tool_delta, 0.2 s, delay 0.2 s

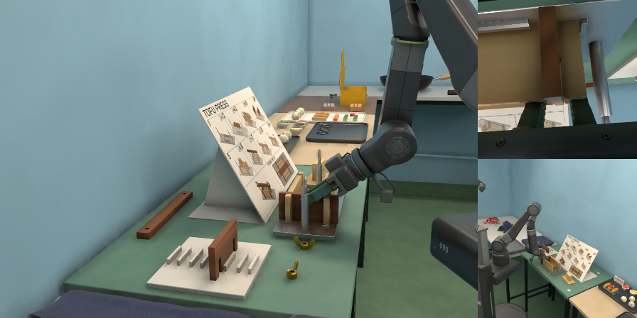R 143 370 1013, -77 60 22, -28 0 -96, 24. Base. Camera 438, -1 26 97, 100 3 0

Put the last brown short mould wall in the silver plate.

R495501484500500500500
